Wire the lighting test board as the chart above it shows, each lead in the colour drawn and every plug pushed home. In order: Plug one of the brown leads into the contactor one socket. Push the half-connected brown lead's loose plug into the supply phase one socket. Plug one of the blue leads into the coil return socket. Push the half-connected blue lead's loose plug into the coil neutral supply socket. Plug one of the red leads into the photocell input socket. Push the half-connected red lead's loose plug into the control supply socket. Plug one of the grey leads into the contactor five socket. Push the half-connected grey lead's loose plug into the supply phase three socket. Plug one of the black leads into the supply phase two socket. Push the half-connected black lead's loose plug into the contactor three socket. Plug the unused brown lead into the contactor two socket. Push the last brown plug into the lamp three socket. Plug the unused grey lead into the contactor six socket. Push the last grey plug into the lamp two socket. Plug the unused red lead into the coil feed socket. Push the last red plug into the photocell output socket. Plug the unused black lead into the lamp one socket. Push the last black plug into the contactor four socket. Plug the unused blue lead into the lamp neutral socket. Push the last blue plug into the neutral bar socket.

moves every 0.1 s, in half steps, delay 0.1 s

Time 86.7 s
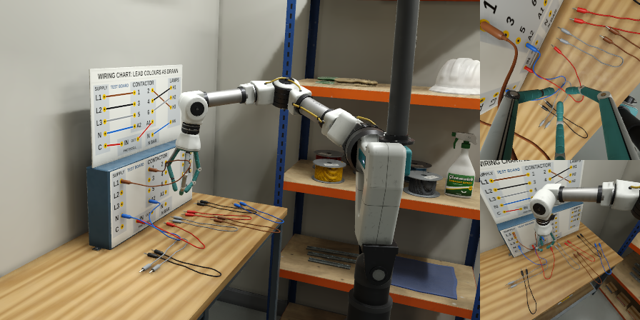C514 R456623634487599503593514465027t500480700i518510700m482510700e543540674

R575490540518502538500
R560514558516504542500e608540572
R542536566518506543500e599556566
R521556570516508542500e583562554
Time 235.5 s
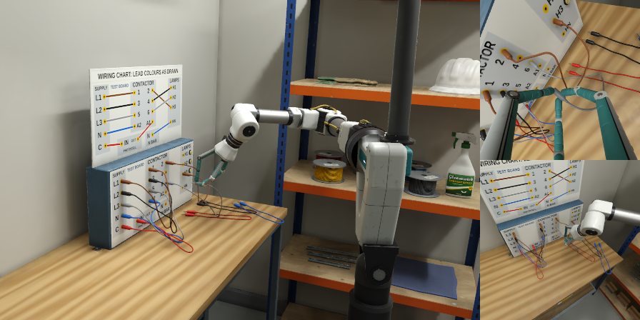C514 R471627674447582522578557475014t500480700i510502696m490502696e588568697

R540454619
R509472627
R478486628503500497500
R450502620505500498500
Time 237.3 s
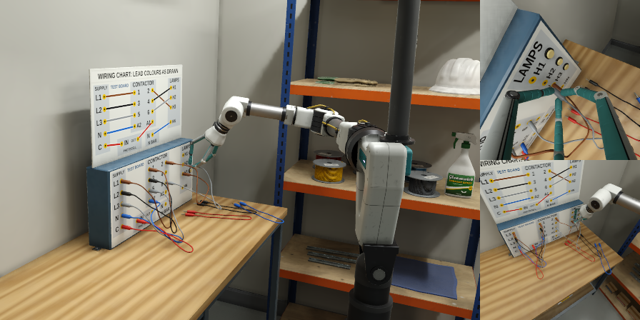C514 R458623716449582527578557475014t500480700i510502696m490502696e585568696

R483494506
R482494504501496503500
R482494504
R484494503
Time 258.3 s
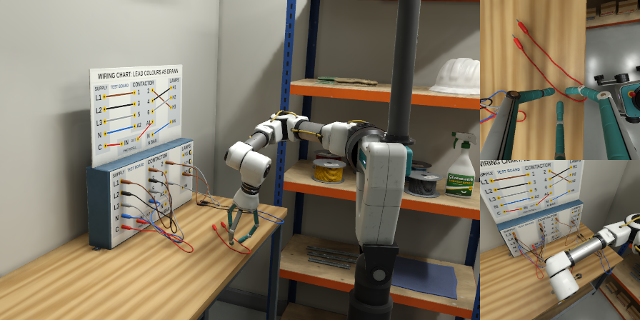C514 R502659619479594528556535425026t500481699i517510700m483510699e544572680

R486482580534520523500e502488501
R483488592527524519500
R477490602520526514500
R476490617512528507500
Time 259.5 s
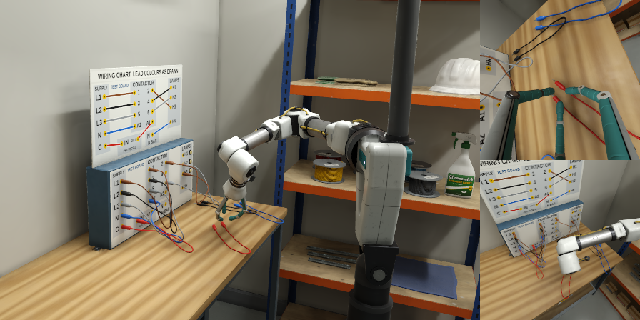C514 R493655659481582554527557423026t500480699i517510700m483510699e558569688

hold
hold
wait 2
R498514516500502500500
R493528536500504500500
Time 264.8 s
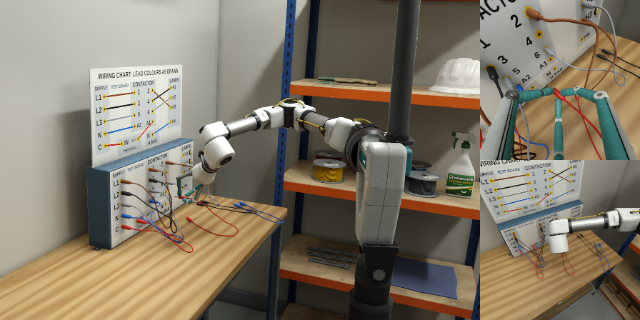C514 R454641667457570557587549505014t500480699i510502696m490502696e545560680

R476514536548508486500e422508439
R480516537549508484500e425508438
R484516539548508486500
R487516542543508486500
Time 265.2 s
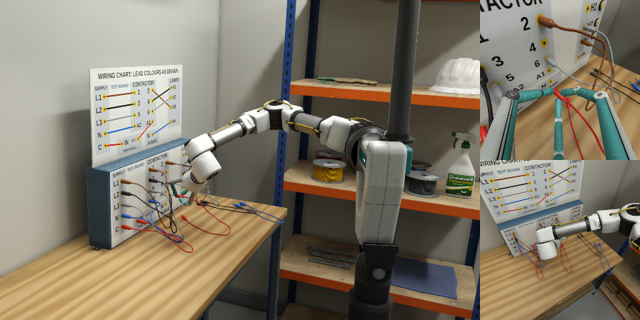C514 R450642673465558574591540512014t500480699i510502696m490502696e536561673

R486510544536506488500
R486504533524504492500
R486502520
R488500509
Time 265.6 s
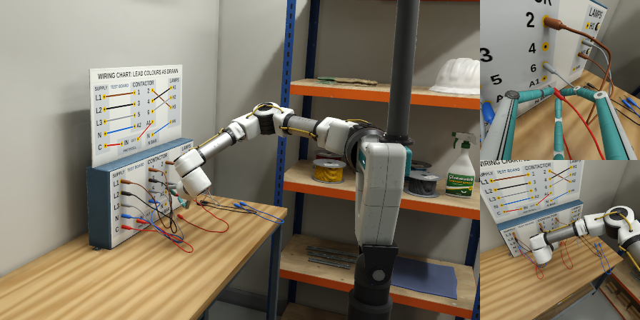C514 R448644681471543586594530516014t500480699i510502696m490502696e528563665

R490498503
R494498500
hold
hold
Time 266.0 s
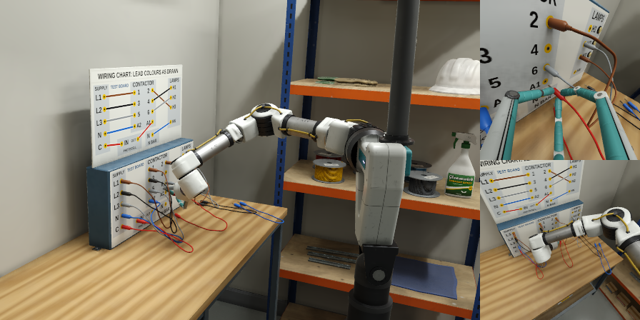C514 R446644682472541587594529517014t500480699i510502696m490502696e527564664

hold
hold
hold
R497492503501498498500
R491490507501496498500
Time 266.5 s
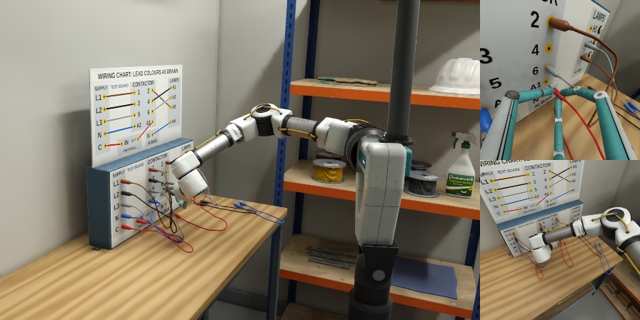C514 R446644682472541586594529517014t500480699i510502696m490502696e526564664

R486490508
R485492507500496500500
R484494503
R484494503
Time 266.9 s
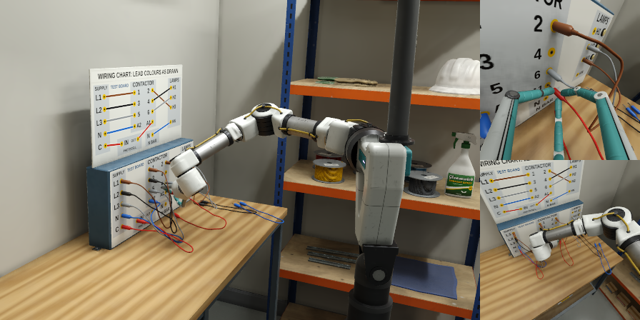C514 R443643684470542586594529519014t500480699i509503696m490502696e527564664

R483494500
R485494501
R487496500
R489496500
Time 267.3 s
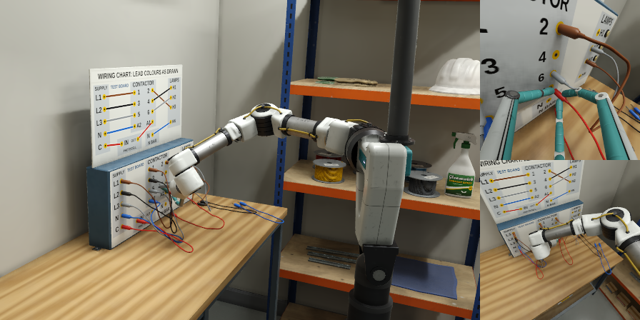C514 R441643684470542586594529519016t500480699i509507696m489505696e526564663

hold
hold
hold
hold
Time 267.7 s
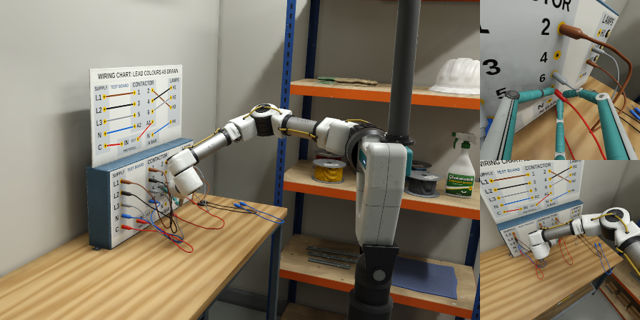C514 R441643684470542586594529519017t500480699i509508696m489506696e526564663

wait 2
Ri486489496m513492498
Ri479485489m522487489
hold
Rm523490489
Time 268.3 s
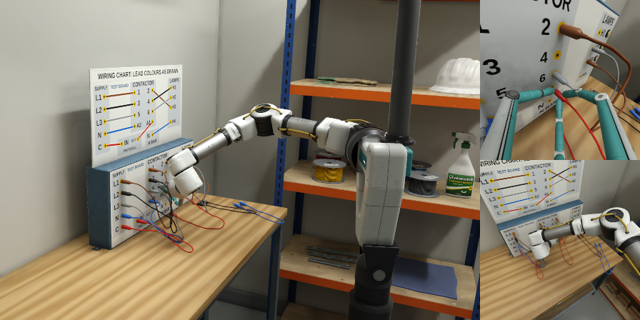C514 R441643684470542586594529519015t500480699i508507696m489503696e526564663

Ri481488491m521496492
Rm519499494
hold
hold
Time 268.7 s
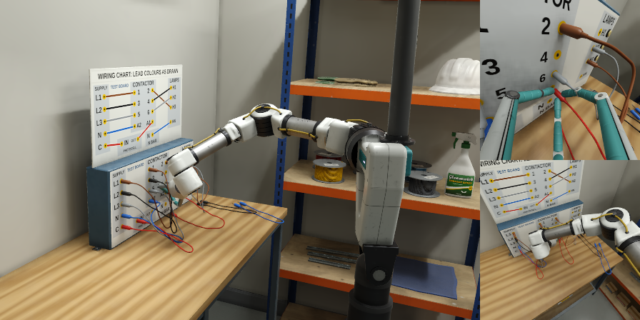C514 R440643685470542586594529519014t500480699i508505696m490500695e526564663

hold
hold
hold
hold
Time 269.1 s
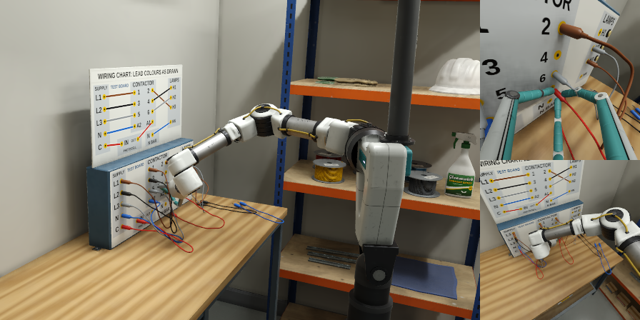C514 R440643685470542586594529519014t500480699i508505696m490500695e526564663

R496494501
R493494502
hold
hold
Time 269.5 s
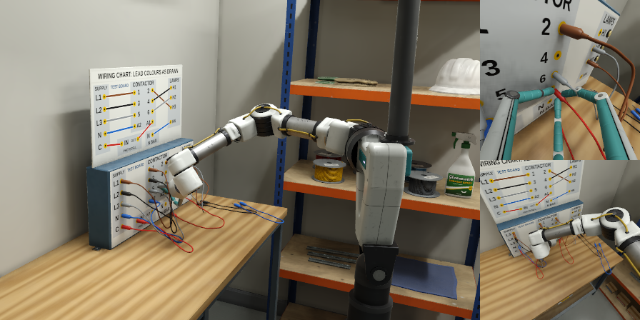C514 R440643685470542586594529519014t500480699i508505696m490501695e526564663

hold
hold
hold
R499496497t500498500i511506504m491511505
R503496497i514508504m489513505
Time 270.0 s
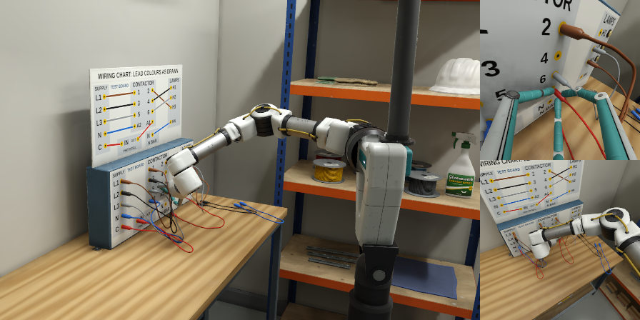C514 R440643685470542586594529519016t500480699i509506697m489502696e526564663

R508496496i515507504m488514505
R514498497i511504502m494505502
R518498498m500499500
R520498497503502499500i504501501m503496499
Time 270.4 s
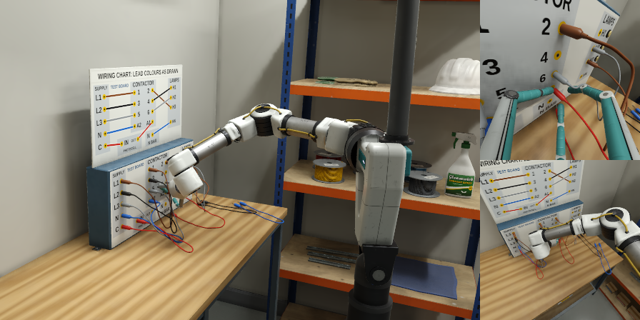C514 R441643685470542586594529519037t500478699i523514700m478514701e526564664

R521500495503504499500i502500500
R522500493503506499500i500499500
Ri498498500
R510498495i496498499
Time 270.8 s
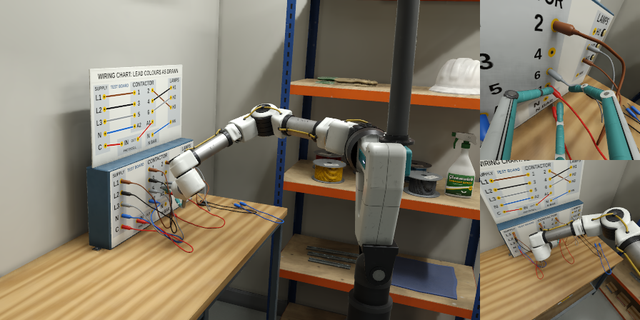C514 R444644684472541587594528518035t500477699i524513701m481511700e526564664

Rt500501500i495498499
hold
hold
Rt500502500
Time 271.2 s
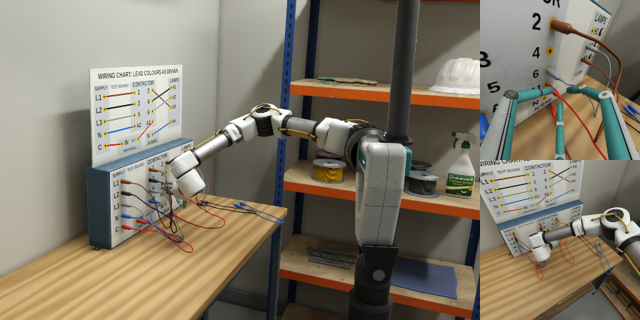C514 R444644684472541587594528517032t500477700i519511700m481511700e526564664

hold
R503496499
Ri482490497m517490497
hold
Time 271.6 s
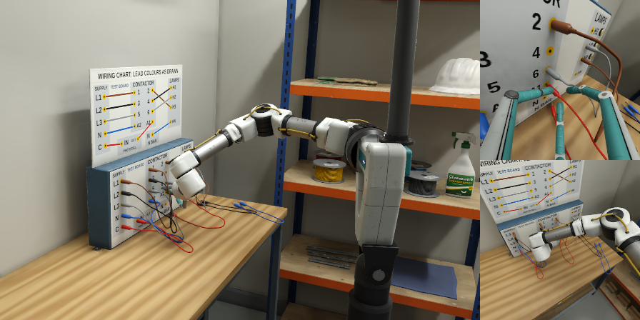C514 R444644684472541587594528517031t500478700i519511700m481511700e526564664

Ri484491497m516491497
hold
hold
hold
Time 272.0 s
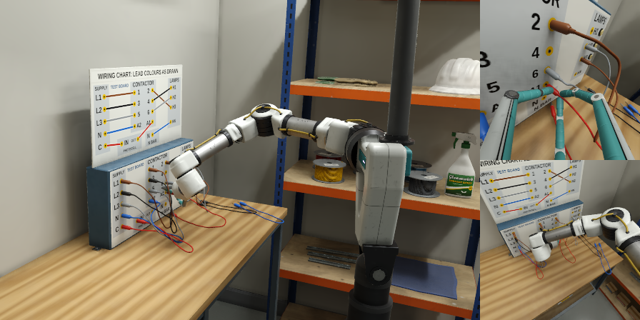C514 R445644684472541587595528517012t500478700i506503698m493504699e526564664

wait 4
R493498502
R486496503
R477496504
R474496507
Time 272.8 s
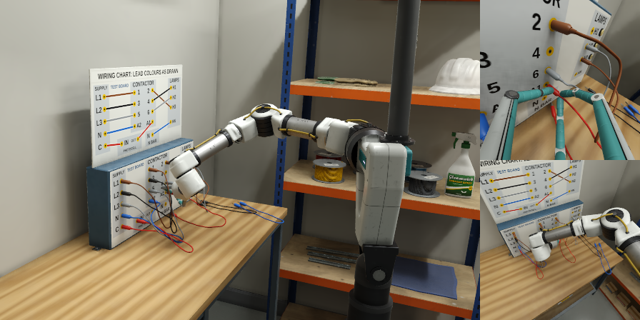C514 R444644684473541587595528517012t500479700i506505699m493506699e526565663

R476496508i494495497
Ri490488494m511488494
Ri486481491m516480490
Ri485475489m516476489
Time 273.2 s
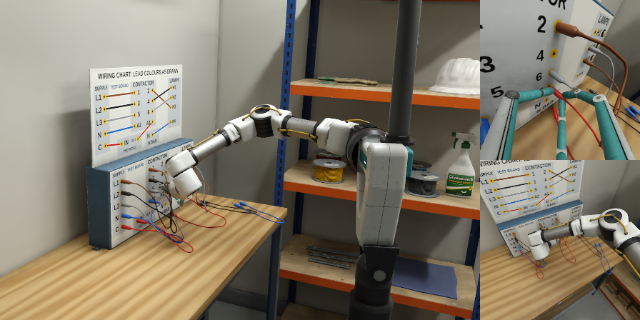C514 R442643685473541587595527516015t500480699i505508698m493509699e525565662

R488498504t500502499i486474488m516479490
Rt500502500i486474489m516480491
hold
hold
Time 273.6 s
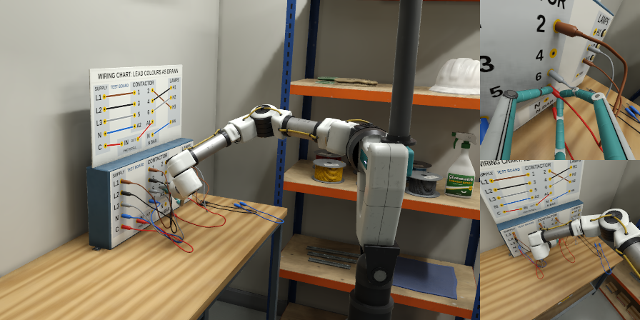C514 R443644685473541587595527516012t500475700i506501697m494503697e525565663

hold
R483498506
hold
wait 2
R482498508
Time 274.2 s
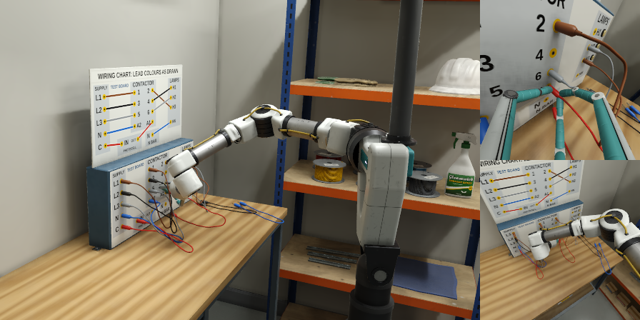C514 R442644685473541587595528517012t500475700i507500697m495503697e525565663

R485496507i491502499
Ri486503498
R485498507i480503497
Ri478499495
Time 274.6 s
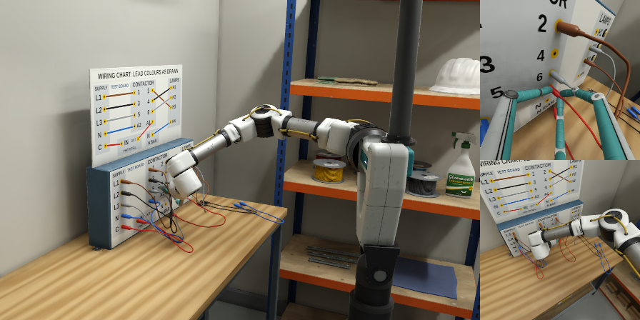C514 R441644685473541587595528517013t500477700i506505698m495505698e525565662

Ri478493492
Ri486488492
hold
hold
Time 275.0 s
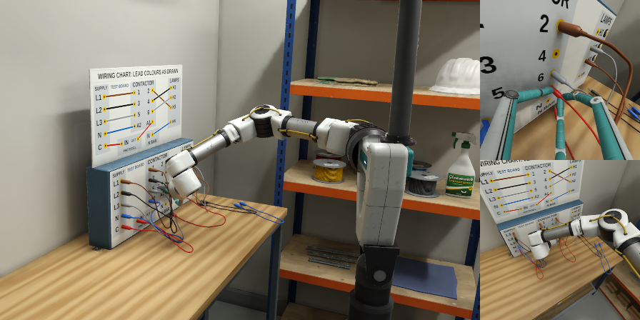C514 R441644685472541587595528517013t500477700i501509699m493505698e525566662

hold
hold
hold
hold
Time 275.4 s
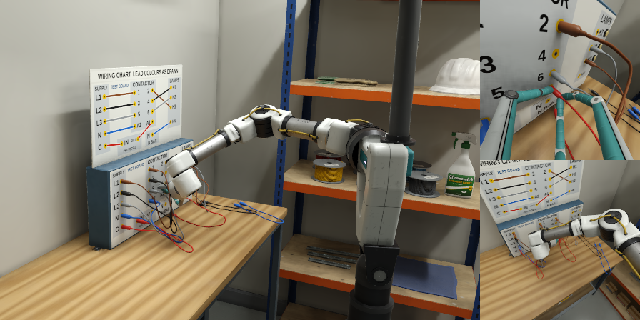C514 R441644685472541587595528517013t500477700i501508699m493504698e525566662

R494496504t500506500i515502501m494502501
R499496504t500505500i520504501m487507502
R504496501t500505499i522504500m485508501
R515498499i516502500m490506501
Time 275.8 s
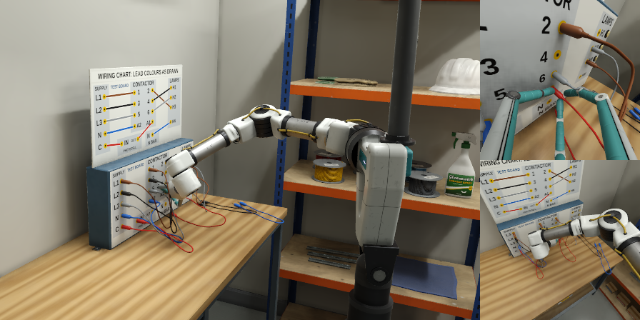C514 R440644685472541587594528518023t500481700i515510700m485508699e525565662

R521498495m499501500
R521494489497502501500i505499500m503498500
R525488477488502504500i501499500
R526482469476500508500i499499500m502499500
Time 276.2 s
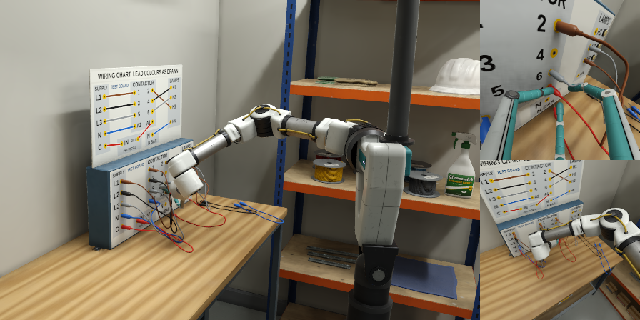C514 R442644684472541587594529517033t500480699i525511699m481511700e526565663

R525480462465500513500i496499501
R516478461460502517500t500499500i493499500
R514480462458508516500
R510480467460514517500t500498501i496500500
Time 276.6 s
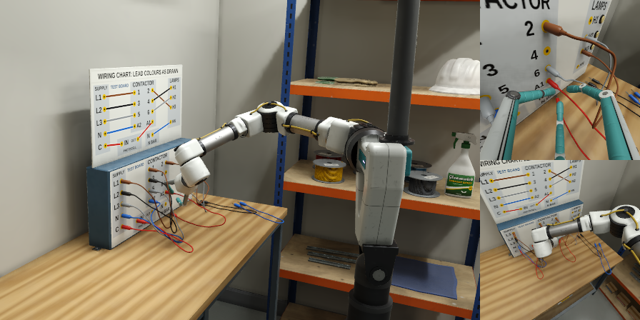C514 R446642678469556577592539508027t500481699i519510699m483510700e533562671

R510492472460518517500i498500500e526498522
R510506478461522520500t500499500
R506518483463522520500
R505524487463524520500
